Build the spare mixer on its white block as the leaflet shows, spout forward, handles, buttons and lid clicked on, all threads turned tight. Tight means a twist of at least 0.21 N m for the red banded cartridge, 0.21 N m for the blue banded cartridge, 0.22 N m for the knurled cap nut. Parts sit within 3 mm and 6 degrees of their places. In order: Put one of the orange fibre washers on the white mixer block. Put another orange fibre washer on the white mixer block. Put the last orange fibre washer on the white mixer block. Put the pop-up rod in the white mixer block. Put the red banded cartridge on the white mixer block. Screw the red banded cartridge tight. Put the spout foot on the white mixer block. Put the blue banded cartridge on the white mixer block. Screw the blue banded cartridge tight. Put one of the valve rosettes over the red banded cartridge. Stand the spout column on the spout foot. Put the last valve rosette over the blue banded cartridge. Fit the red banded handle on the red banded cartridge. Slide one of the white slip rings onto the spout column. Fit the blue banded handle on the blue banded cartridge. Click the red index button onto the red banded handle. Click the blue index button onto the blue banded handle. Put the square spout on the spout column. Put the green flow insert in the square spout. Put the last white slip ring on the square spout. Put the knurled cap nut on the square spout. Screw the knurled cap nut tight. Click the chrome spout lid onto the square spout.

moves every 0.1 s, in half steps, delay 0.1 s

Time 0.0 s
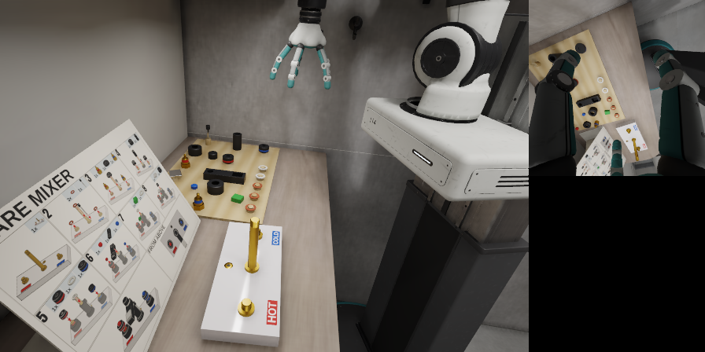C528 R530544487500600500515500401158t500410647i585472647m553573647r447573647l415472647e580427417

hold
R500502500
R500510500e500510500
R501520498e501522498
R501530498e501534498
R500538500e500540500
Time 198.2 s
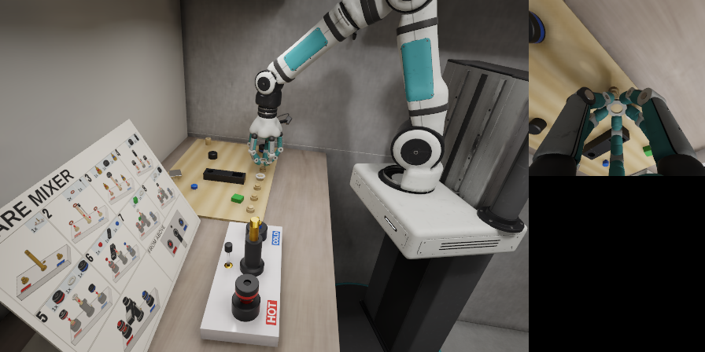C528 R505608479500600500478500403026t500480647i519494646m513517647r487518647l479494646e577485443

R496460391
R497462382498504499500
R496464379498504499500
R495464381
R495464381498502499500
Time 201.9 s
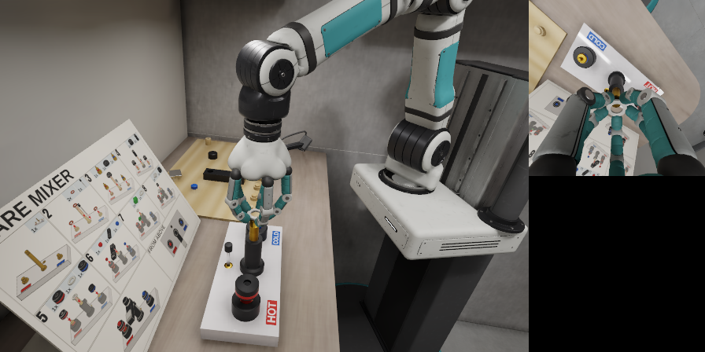C528 R500581365500600500467500405027t500480647i519494646m512517647r487518647l479494646e581484418

R500508504
R500512504
R501514503
R501520503
R504526502
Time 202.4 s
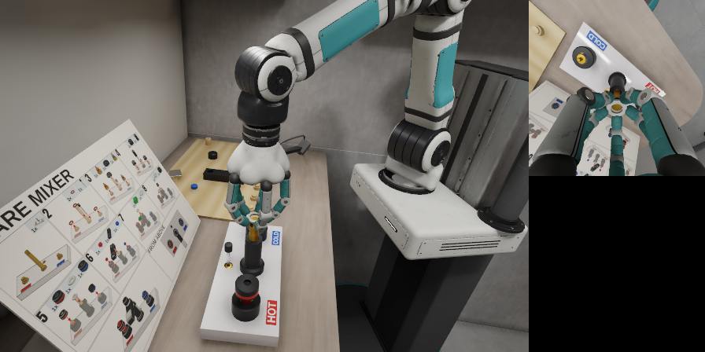C528 R500584366500600500467500405027t500480647i519494646m513517647r487518647l479494646e580484417

R504534502
R501538503
R501530503
R501518503
R502506501t499509496m490490493
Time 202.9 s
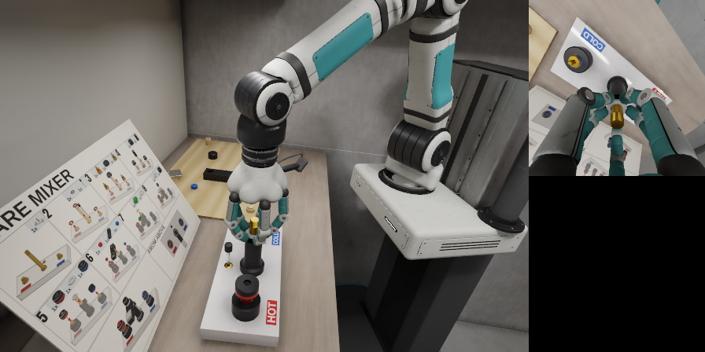C528 R500593366500600501467501405027t500480647i519494646m513517647r487518647l479494646e577485415

hold
hold
hold
Rt500505498i495502498m495495497r505494497l507501497
Rt500500499i499500500m500500501r500499500l501500500
Rt500499500i501500500m500501500r500501500l499500500
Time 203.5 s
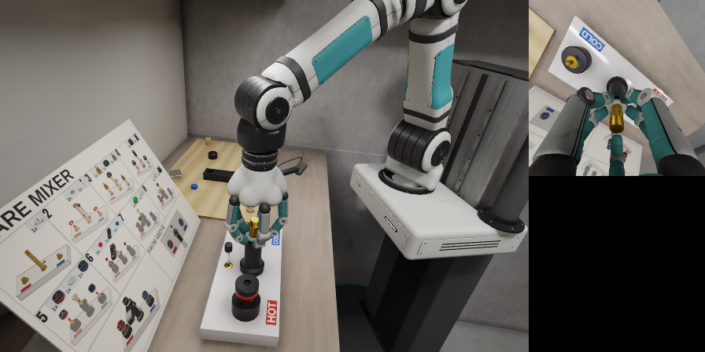C528 R500594366500600500467500405027t500479647i519494647m513518647r487518647l479493647e576485415

Rr500501500
Rt500499500i501500499m500500499r500501499l499500499
Rm501501499
Rt500495499i505498499m503504499r497504499l495498499
Rt500494499i506498500m504506499r497505499l494498500
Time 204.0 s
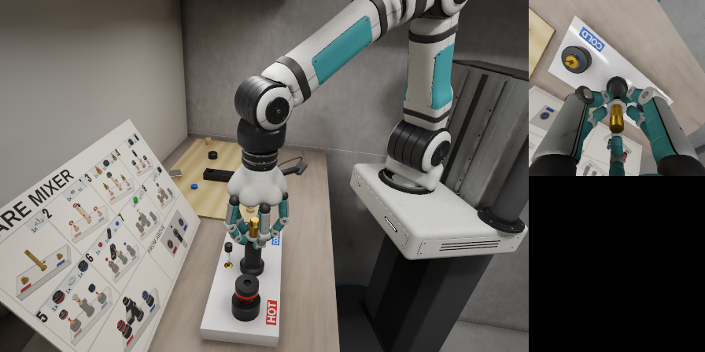C528 R500594366500600500467500405032t500477647i521493646m514519647r486520647l477493646e576485415

Rt500495500m503504500r498503500l495498501
Rm501501500l499499501
hold
hold
R503484504
R503466504
